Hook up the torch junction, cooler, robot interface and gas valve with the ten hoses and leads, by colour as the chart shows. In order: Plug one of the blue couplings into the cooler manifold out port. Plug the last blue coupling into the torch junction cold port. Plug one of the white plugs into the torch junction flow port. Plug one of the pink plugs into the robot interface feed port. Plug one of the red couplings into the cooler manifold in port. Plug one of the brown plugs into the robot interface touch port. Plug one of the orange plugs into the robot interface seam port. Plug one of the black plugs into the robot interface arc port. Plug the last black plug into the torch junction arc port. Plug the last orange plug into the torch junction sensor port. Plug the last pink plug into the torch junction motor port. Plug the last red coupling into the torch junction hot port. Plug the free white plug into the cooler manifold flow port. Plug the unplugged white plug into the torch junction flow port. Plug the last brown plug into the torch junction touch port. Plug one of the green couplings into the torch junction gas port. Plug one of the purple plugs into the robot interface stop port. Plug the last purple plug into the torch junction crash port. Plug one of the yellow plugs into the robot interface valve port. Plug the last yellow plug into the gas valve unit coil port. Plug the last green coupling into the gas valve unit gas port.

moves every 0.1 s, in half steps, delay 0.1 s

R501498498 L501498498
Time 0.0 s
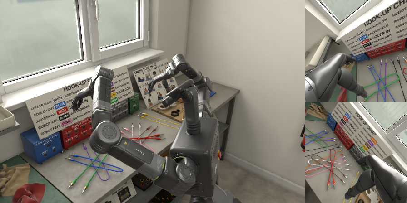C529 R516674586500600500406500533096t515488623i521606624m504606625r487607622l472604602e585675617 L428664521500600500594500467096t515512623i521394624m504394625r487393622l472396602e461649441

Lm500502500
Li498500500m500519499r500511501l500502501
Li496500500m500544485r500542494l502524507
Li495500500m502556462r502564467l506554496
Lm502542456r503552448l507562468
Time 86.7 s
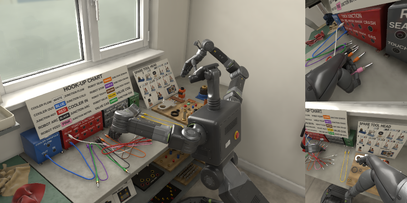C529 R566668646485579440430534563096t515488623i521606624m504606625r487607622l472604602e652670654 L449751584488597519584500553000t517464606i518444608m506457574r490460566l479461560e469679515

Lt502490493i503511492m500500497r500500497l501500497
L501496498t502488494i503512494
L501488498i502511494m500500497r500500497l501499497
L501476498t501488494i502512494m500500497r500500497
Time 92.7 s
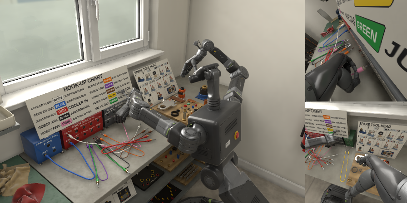C529 R566668646485579440430534563096t515488623i521606624m504606625r487607622l472604602e652670654 L453744615487598512566500575000t518461607i519446609m507455563r490457556l478458551e488683551

hold
hold
hold
hold
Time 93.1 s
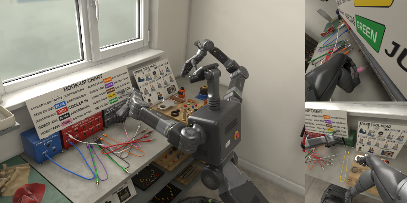C529 R566668646485579440430534563096t515488623i521606624m504606625r487607622l472604602e652670654 L453744615487598512566500575000t518461607i519446609m507455563r490457556l478458551e488683551

hold
L496496501503500503500
L492496502506498509500
L489496505509498510500
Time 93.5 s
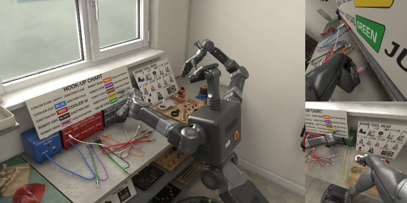C529 R566668646485579440430534563096t515488623i521606624m504606625r487607622l472604602e652670654 L453744615486598513566500575000t517461607i519446609m507455563r490457556l478458551e488683551

L487496507506498509500
L486496510505498505500
L486494510505500505500
L484494510505500505500
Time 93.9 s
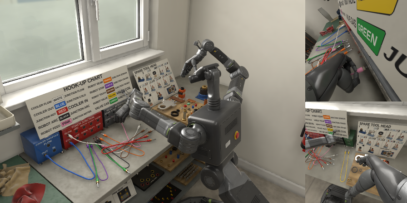C529 R566668646485579440430534563096t515488623i521606624m504606625r487607622l472604602e652670654 L451744616481597516564500576000t517461607i519446609m507455563r490457556l478458551e488683552

L484494510
L489496507
L493494504
hold
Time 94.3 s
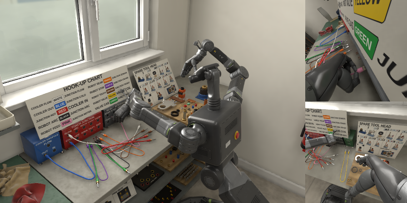C529 R566668646485579440430534563096t515488623i521606624m504606625r487607622l472604602e652670654 L449744618480596517564500576000t517461607i519446609m507455563r490457556l478458551e489684553

hold
hold
L491496504
L488496509
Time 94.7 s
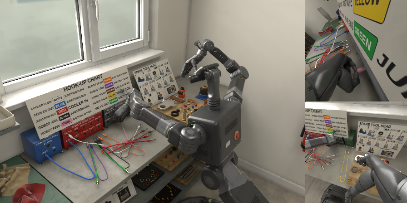C529 R566668646485579440430534563096t515488623i521606624m504606625r487607622l472604602e652670654 L449744618480596517565500576000t517461607i519446609m507455563r490457556l478458551e489684553

L488496509e511512510
Le506514507
L489496505
L494496501
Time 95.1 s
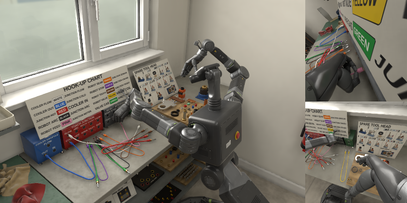C529 R566668646485579441430534563096t515488623i521606624m504606625r487607622l472604602e652670654 L449744618480596517564500577000t517461607i519446609m507455563r490457556l478458551e490685554

L498496499
L503496495
hold
hold
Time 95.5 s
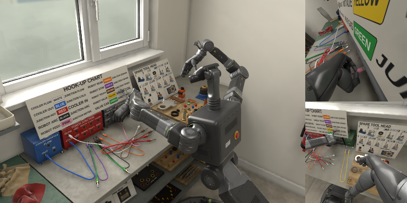C529 R566668646485579440430534563096t515488623i521606624m504606625r487607622l472604602e652670654 L449744618479596517565500576000t517461607i519446609m507455563r490457556l478458551e489685552

hold
hold
hold
hold
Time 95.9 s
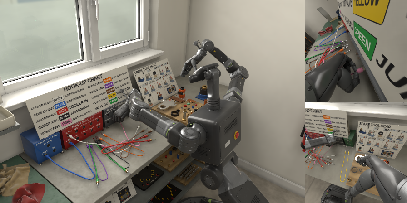C529 R566668646485579440430534563096t515488623i521606624m504606625r487607622l472604602e652670654 L449744618480596517564500576000t517461607i519446609m507455563r490457556l478458551e488685552

hold
hold
hold
hold
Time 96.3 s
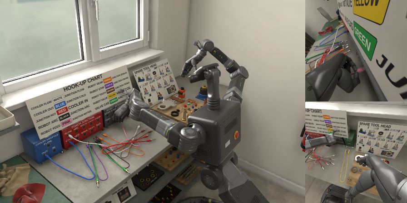C529 R566668646485579440430534563096t515488623i521606624m504606625r487607622l472604602e652670654 L449744618480596517564500576000t517461607i519446609m507455563r490457556l478458551e488685552

hold
hold
hold
hold
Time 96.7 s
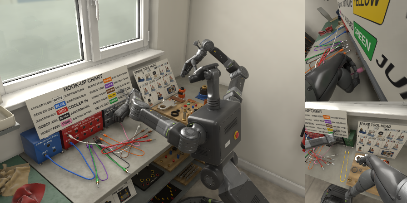C529 R566668646485579440430534563096t515488623i521606624m504606625r487607622l472604602e652670654 L449744618480596517564500576000t517461607i519446609m507455563r490457556l478458551e489685552

hold
hold
hold
hold
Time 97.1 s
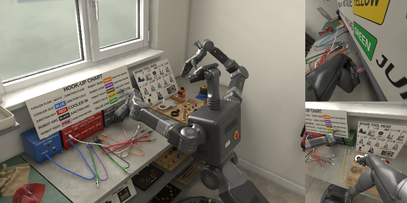C529 R566668646485579440430534563096t515488623i521606624m504606625r487607622l472604602e652670654 L449744618480596517565500576000t517461607i519446609m507455563r490457556l478458551e489685552

hold
hold
hold
hold
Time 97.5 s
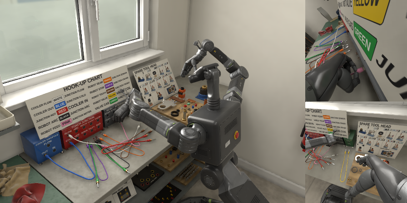C529 R566668646485579440430534563096t515488623i521606624m504606625r487607622l472604602e652670654 L449744618480596517564500576000t517461607i519446609m507455563r490457556l478458551e489685552

hold
hold
hold
hold
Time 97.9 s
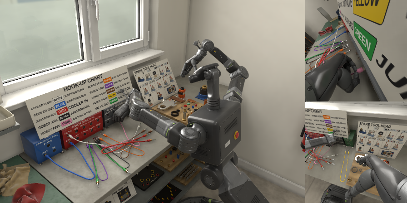C529 R566668646485579440430534563096t515488623i521606624m504606625r487607622l472604602e652670654 L449744618480596517564500576000t517461607i519446609m507455563r490457556l478458551e489685552

hold
hold
hold
hold
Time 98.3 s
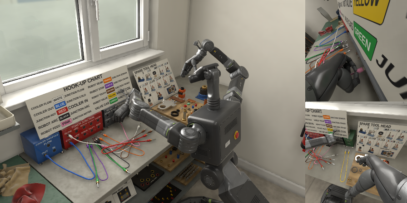C529 R566668646485579440430534563096t515488623i521606624m504606625r487607622l472604602e652670654 L449744618480596517564500576000t517461607i519446609m507455563r490457556l478458551e489685552

hold
hold
hold
hold
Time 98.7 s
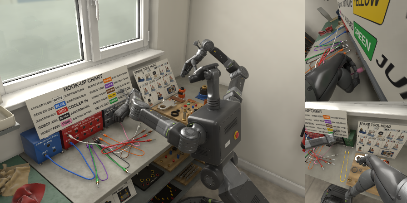C529 R566668646485579440430534563096t515488623i521606624m504606625r487607622l472604602e652670654 L449744618480596517564500576000t517461607i519446609m507455563r490457556l478458551e489685552

Lt505474479i507526477
L501498498t504478483i505522481m500500502r500500501l500500501
Lt502491493i502509492m500501505r500503503l501503503
Lt501504500i500494498m500500507r500502506l501502505
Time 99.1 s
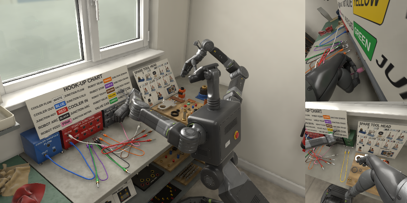C529 R566668646485579440430534563096t515488623i521606624m504606625r487607622l472604602e652670654 L449744618480596517564500576000t517461607i519446609m507455564r490457556l478458551e489685552

Lt500509500i498490499m500500507r500502509l501502507
L500496498t499510501i497490499m499500506
L500488498m500501505
L501478496500502500500t500502500i500499500m500500502l500500502
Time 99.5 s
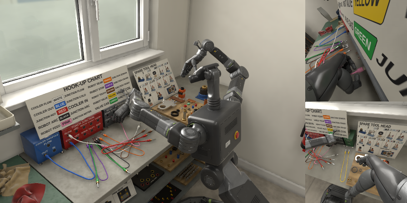C529 R566668646485579440430534563096t515488623i521606624m504606625r487607622l472604602e652670654 L449744618479596517565500576008t517470607i518436608m506456572r490460565l479461558e489685552

L504462493500508500500m500500501r500500501
L509450487500518500500m500500501
L516438482500530500500
L523436476500542498500
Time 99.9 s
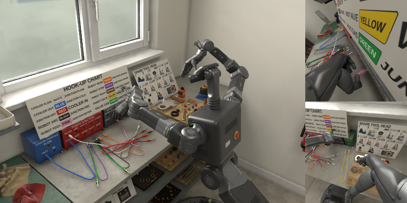C529 R566668646485579440430534563096t515488623i521606624m504606625r487607622l472604602e652670654 L450736617481596519570500571009t517470607i518436608m506456574r490460566l479461560e487681549

L529438468500552498500e463436424
L532444463500558498500e463446416
L537456458498560499500e467456413
L541466455498560499500
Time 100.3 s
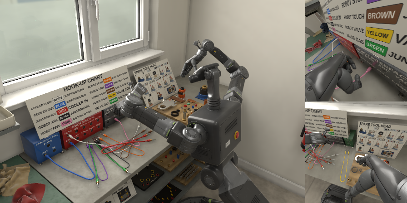C529 R566668646485579440430534563096t515488623i521606624m504606625r487607622l472604602e652670654 L456725612489596524591500542009t518470607i518436608m506456574r490460566l479461560e479669535

L543482448498560499500
L546490444500562498500
L548496441500562500500
L548496441500562500500
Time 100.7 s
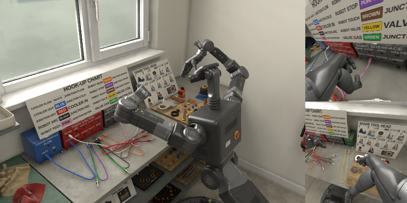C529 R566668646485579440430534563096t515488623i521606624m504606625r487607622l472604602e652670654 L465722602499597525600500502009t518470607i518436608m506456574r490460566l479461560e473665516

L548498441498562500500
L548498441498560499500
L548498441500560498500
L546502444500560498500
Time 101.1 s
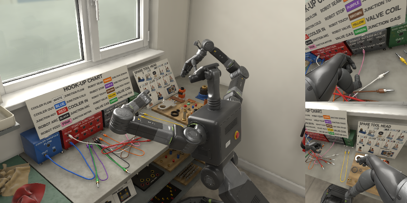C529 R566668646485579440430534563096t515488623i521606624m504606625r487607622l472604602e653670654 L475722591509597522592500462009t518470607i518436608m506456574r490460566l479461560e470666497

L545510446500562500500
L545518448498562500500e508524420
L542526451498560500500
L540532453500560500500
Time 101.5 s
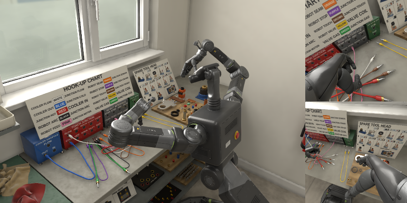C529 R566668646485579440430534563096t515488623i521606624m504606625r487607622l472604602e652670654 L483724582516597517573500431009t518470607i518436608m506456574r490460566l479461560e470671480

L535536459500554500500
L531532466500546500500
L523522476500534500500
L517514484500522500500
